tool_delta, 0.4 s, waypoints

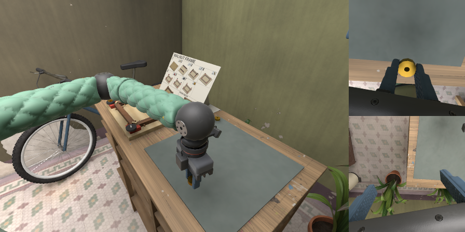R 319 37 247, 0 100 0, -77 0 64, 110. L 42 425 313, 1 100 0, 43 0 -90, 27. Base. Camera 519, -1 54 84, 100 3 0

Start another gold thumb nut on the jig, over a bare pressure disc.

R500499501 L476389499501500425473 B500500500
